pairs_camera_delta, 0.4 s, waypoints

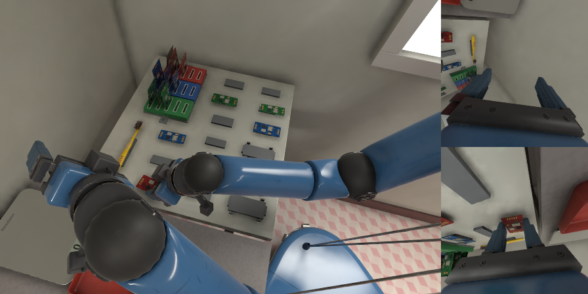R -159 100 679, -57 23 79, -41 75 -51, 37. L -233 25 428, -63 -29 72, -63 -34 -69, 94. Base. Camera 653, 6 -54 -84

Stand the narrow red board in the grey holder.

R: position x=+6 y=-22 z=-15 rotation rx=-2.6 ry=+0.2 rz=+3.8 grip=-8 | L: position x=+0 y=+0 z=+0 | base forward=+0 left=+0 turn_left=+0.0
